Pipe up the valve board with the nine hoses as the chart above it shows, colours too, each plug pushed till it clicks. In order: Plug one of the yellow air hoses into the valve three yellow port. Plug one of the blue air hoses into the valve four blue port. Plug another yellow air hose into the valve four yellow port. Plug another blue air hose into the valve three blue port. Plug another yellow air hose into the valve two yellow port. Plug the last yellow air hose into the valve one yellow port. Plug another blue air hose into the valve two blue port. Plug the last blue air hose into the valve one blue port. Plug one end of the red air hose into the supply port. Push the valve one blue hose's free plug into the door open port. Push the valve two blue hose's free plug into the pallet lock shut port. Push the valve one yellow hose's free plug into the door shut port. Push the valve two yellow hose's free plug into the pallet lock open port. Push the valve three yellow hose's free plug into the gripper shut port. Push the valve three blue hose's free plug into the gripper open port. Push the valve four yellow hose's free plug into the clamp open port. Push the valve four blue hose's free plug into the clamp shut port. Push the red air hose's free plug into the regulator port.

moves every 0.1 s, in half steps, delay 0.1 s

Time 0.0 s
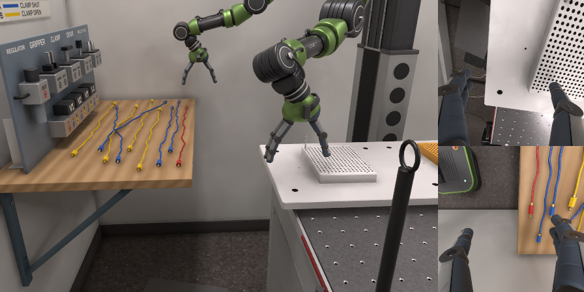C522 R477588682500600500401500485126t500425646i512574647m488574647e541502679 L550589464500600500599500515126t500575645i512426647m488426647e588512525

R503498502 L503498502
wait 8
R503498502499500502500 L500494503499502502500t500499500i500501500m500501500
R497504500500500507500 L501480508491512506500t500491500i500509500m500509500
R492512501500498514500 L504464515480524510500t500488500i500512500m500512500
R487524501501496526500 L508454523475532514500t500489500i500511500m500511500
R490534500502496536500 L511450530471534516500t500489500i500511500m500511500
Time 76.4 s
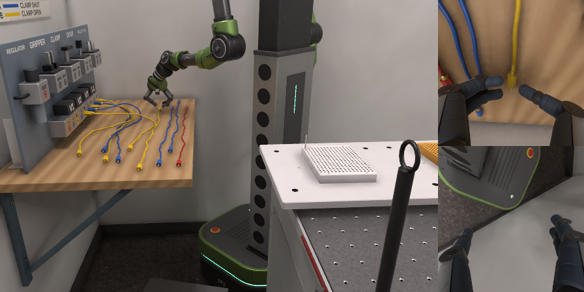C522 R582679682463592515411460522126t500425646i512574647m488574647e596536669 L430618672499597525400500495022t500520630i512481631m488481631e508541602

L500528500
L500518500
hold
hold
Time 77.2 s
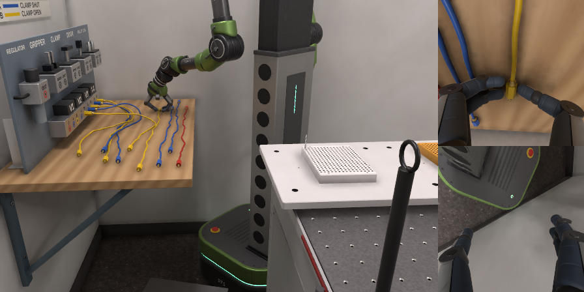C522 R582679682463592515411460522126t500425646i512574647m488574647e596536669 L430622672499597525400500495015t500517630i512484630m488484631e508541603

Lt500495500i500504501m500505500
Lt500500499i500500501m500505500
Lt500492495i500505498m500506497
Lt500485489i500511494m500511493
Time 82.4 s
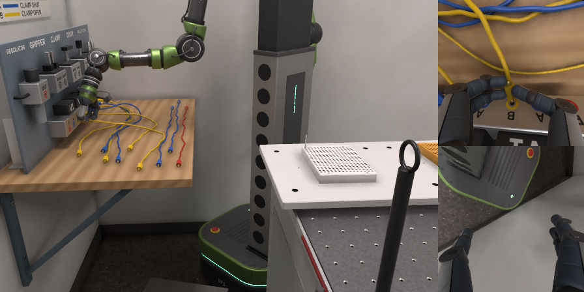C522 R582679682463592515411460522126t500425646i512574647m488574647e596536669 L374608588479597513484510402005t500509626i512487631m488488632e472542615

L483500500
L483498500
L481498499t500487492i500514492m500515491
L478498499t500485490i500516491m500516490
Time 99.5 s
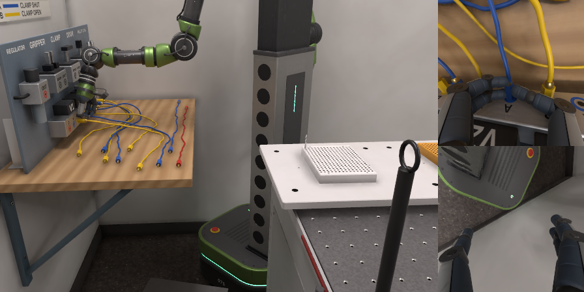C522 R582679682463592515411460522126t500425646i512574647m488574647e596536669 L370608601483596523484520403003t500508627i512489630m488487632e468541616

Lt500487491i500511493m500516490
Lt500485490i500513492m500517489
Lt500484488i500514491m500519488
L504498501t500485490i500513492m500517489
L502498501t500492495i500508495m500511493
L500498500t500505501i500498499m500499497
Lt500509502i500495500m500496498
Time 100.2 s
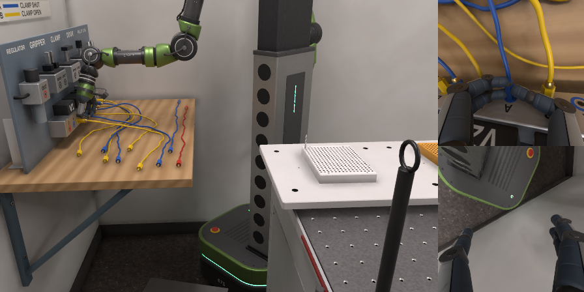C522 R582679682463592515411460522126t500425646i512574647m488574647e596536669 L370608601483596523485520403003t500509627i512489631m488487632e467541616

Lt500510503i500495500m500495499
Lt500509503i500496500m500496500
Lt500503501i500498500m500499500
hold
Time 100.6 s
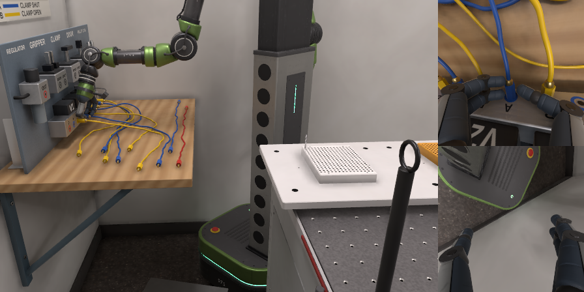C522 R582679682463592515411460522126t500425646i512574647m488574647e596536669 L370607601483596522484520403018t500518629i512483631m488483631e467541616

L506490499i500501500
L512470497500502500500t500500501
L528462513500508500500t500503500i500498500m500498500
L546470545500520503500t500502500
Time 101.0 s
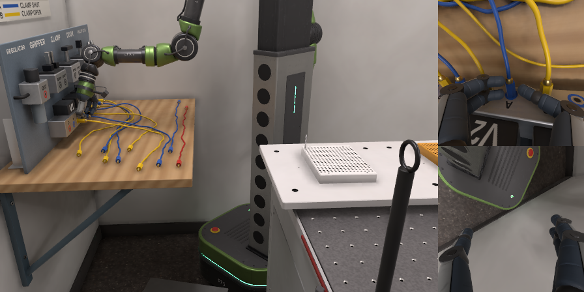C522 R582679682463592515411460522126t500425646i512574647m488574647e596536669 L371604601483596522483520403019t500519630i512483631m488483630e469541616

L564488580499530504500
L576500601498536506500
L580506611497538508500m500499500
L582510615498540506500
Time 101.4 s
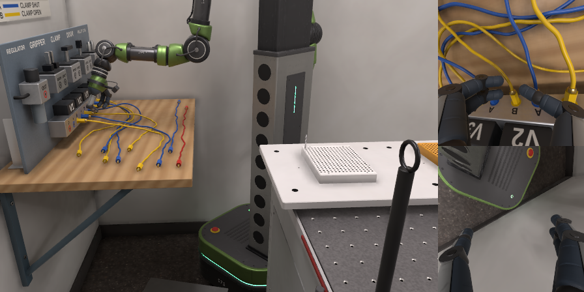C522 R582679682463592515411460522126t500425646i512574647m488574647e596536669 L383603616485596524465517408022t500521630i512481631m488481631e484544619

L581510614498540506500
L581510614498542506500
L581512614498542506500
L581512614498540506500
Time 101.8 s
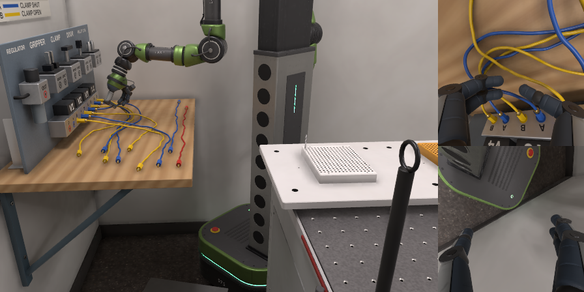C522 R582679682463592515411460522126t500425646i512574647m488574647e596536669 L397605635487596525443514419022t500521630i512481631m488481631e498544617

L581512614498540506500
L581512614498540506500
L579510613498542506500
L581512614499542504500
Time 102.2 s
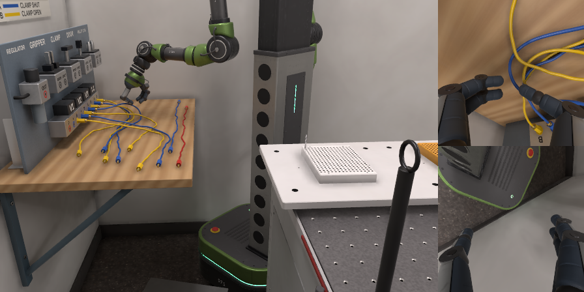C522 R582679682463592515411460522126t500425646i512574647m488574647e596536669 L411607654490596526425510434022t500521630i512481631m488481631e506543611

L580512616499542504500
L580512616499540504500
L580512616499540504500
L580512616499540504500
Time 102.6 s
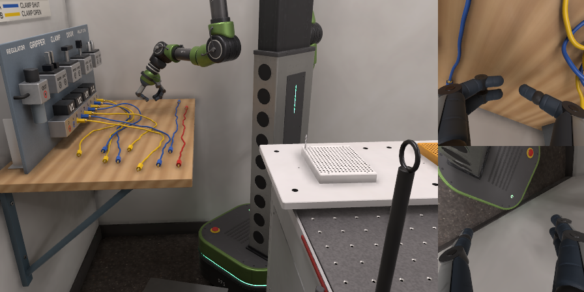C522 R582679682463592515411460522126t500425646i512574647m488574647e596536669 L425609673493596526412506454022t500521630i512481631m488481631e504542605

L580512616499542504500
L580510616498542506500
L578512615497540505500
L576512613498538503500
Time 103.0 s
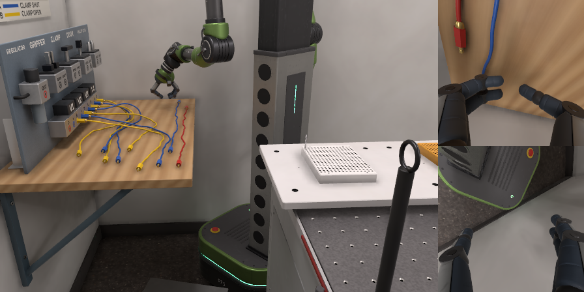C522 R582679682463592515411460522126t500425646i512574647m488574647e596536669 L439611692495596526403502476022t500521630i512481631m488481631e497543606

L568510600498534503500
L552506579500528503500
L534504552502518501500
hold
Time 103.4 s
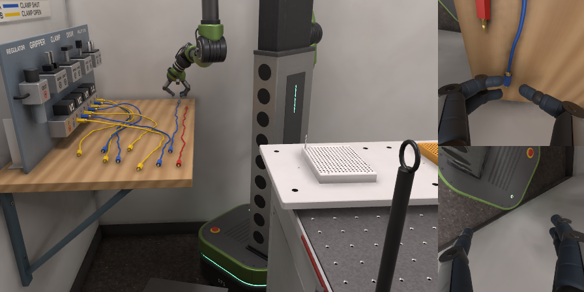C522 R582679682463592515411460522126t500425646i512574647m488574647e596536669 L449612706497597525400499493022t500521630i512481631m488481631e493544612

hold
L502500501500502500500
hold
hold
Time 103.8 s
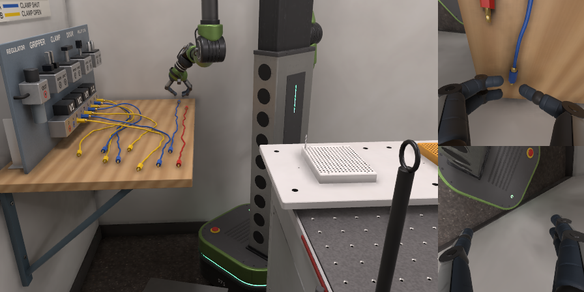C522 R582679682463592515411460522126t500425646i512574647m488574647e596536669 L450612707498597526400499495022t500521630i512481631m488481631e493544613

L498520503
L494540505500502500500
L494546505
L496540502
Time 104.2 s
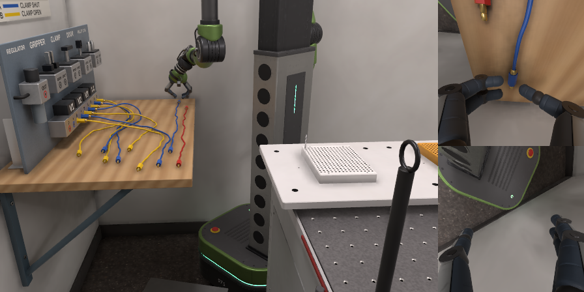C522 R582679682463592515411460522126t500425646i512574647m488574647e596536669 L449617708498597525400500495022t500521630i512481631m488481631e492544614

L497530500
L498526499
hold
L501508498
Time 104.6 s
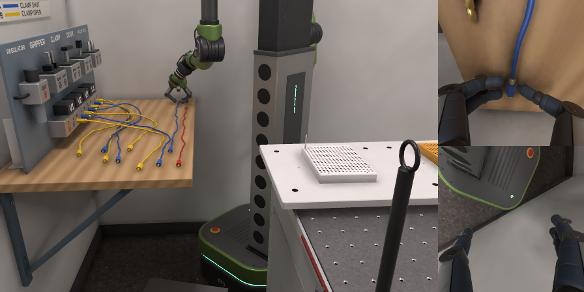C522 R582679682463592515411460522126t500425646i512574647m488574647e596536669 L449622708498597526400499496022t500521630i512481631m488481631e492544616

hold
Lt500496500i500504500m500504500
Lt500495500i500505500m500505500
Lt500495500m500505500
Lt500495500i500504501m500505500
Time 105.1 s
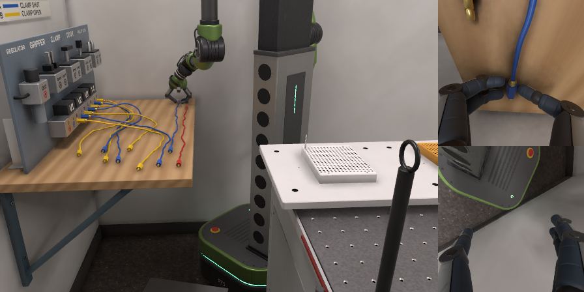C522 R582679682463592515411460522126t500425646i512574647m488574647e596536669 L449622708498597525400499495015t500517630i512485630m488484631e492544616

Lt500495500i500504501m500505500
Lt500500499i500501501m500505500
Lt500496497i500502499m500503498
Lt500488491i500508495m500508494
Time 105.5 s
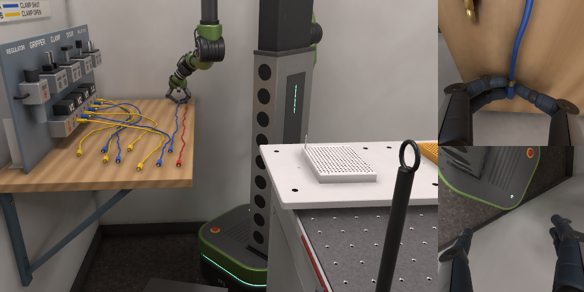C522 R582679682463592515411460522126t500425646i512574647m488574647e596536669 L449622708498597526400499495010t500515630i512487630m488488631e492544616

Lt500481486i500513492m500513491
Lt500481486i500515491m500515490
hold
L500496500t500484490m500516490
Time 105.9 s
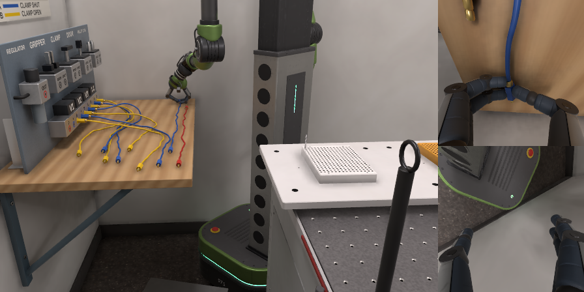C522 R582679682463592515411460522126t500425646i512574647m488574647e596536669 L449622708498597525400499496005t500509625i512487630m488488631e492544616

L500486500
L500472500t500485490
L500458500
L500452500
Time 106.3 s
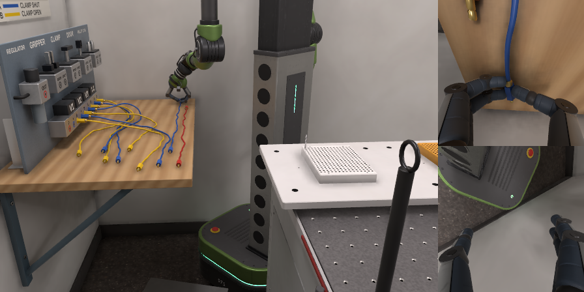C522 R582679682463592515411460522126t500425646i512574647m488574647e596536669 L449619708498597526400499495005t500509625i512487630m488488631e492544615

L500454500
L500468500
hold
hold
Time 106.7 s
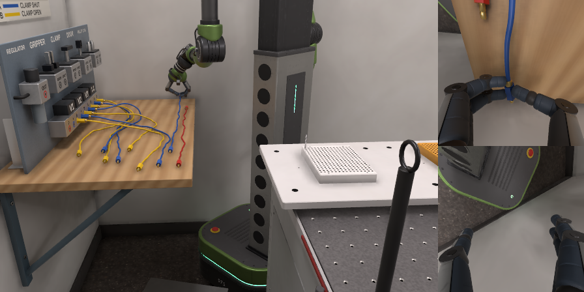C522 R582679682463592515411460522126t500425646i512574647m488574647e596536669 L449613708498597526400499495005t500509625i512487630m488488631e493544613

hold
L490484476501492498500
L480466452502480497500
L469448424503470495500
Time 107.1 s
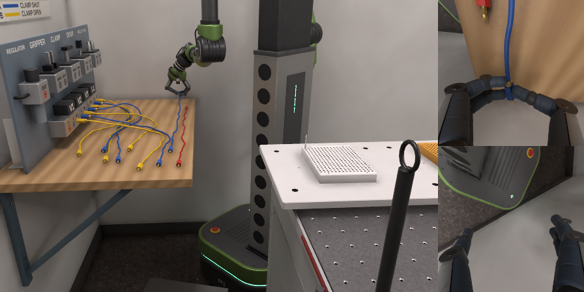C522 R582679682463592515411460522126t500425646i512574647m488574647e596536669 L448610705498597526400500491005t500509625i512487630m488488631e493544611

L463438407505462493500
L458432397505458493500
L458432394505456493500
L455438391503458495500
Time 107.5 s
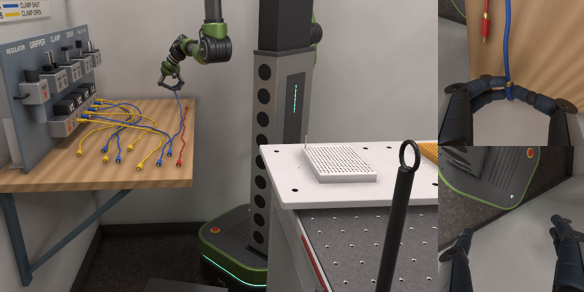C522 R582679682463592515411460522126t500425646i512574647m488574647e596536669 L441599689496596528405505469005t500509625i512487631m488488631e499542602

L453446390503458495500
L449458385503458495500
L446470383503458495500
L444482382502460494500
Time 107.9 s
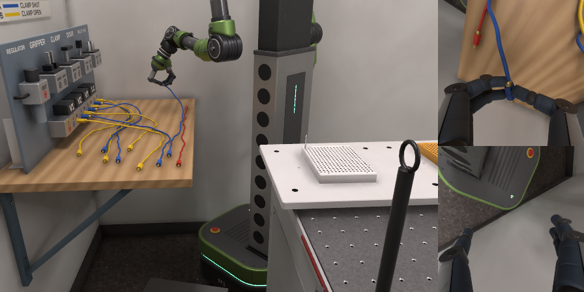C522 R582679682463592515411460522126t500425646i512574647m488574647e596536669 L432591670492595530416509447004t500509625i512487630m488488631e509540599

L443492381502462494500
L441500379502462494500
L441504379503462495500
L441504379502462497500
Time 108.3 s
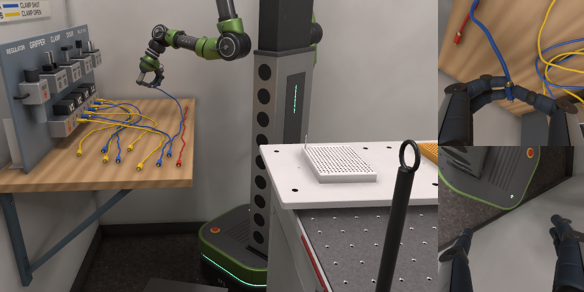C522 R582679682463592515411460522126t500425646i512574647m488574647e596536669 L422590650489595530430514430004t500509625i512487630m488488631e516540605

L439504378502464497500
L439504378501464496500
L438506380502464494500
L438506380502464494500
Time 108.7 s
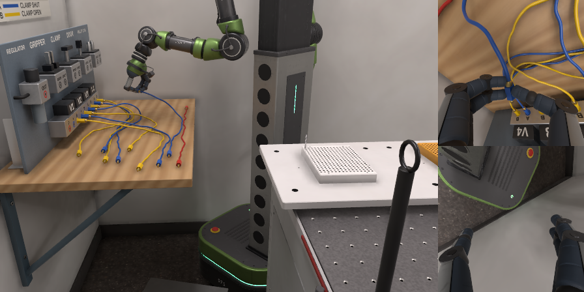C522 R582679682463592515411460522126t500425646i512574647m488574647e596536669 L411591630486595529446518417004t500509625i512487631m488488631e513541615

L439508378502464497500
L439512378502466497500
L441518379501468496500
L440528384501470496500
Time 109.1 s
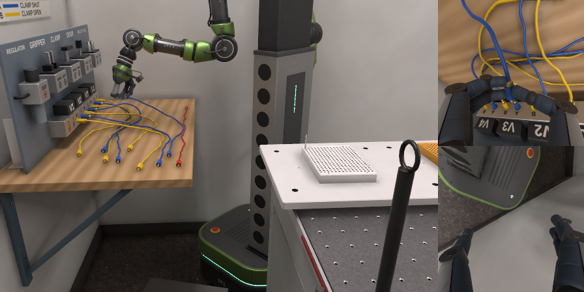C522 R582679682463592515411460522126t500425646i512574647m488574647e596536669 L401593610483594529464521409004t500509625i512487631m488488631e502543620

L441536387501474496500
L442546388500478497500
L443554391500482497500
L443558393500482497500
